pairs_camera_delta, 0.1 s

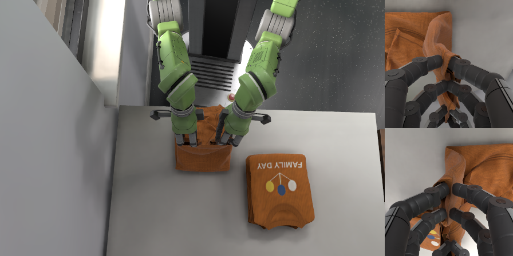R -13 31 1027, 8 54 84, 1 -84 54, 0, tips 19 -5 146, 18 11 146, -18 6 148, -18 -10 148. L 95 32 1027, -23 53 82, -1 84 -55, 0, tips 19 2 146, 18 -14 146, -18 -6 148, -18 4 148. Base. Camera 1203, 0 -25 -97

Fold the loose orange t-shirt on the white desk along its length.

R: position x=-1 y=+16 z=-16 rotation rx=-0.9 ry=+0.2 rz=-0.3 thumb thumb_x=+0 thumb_y=+24 thumb_z=-14 index index_x=+0 index_y=-34 index_z=-20 middle middle_x=+0 middle_y=-36 middle_z=-24 ring ring_x=+0 ring_y=+36 ring_z=-23 | L: position x=-1 y=+15 z=-15 rotation rx=-0.9 ry=-0.1 rz=-0.5 thumb thumb_x=+0 thumb_y=-23 thumb_z=-15 index index_x=+0 index_y=+34 index_z=-19 middle middle_x=+0 middle_y=+36 middle_z=-25 ring ring_x=+0 ring_y=-36 ring_z=-26 | base forward=+0 left=+0 turn_left=+0.0
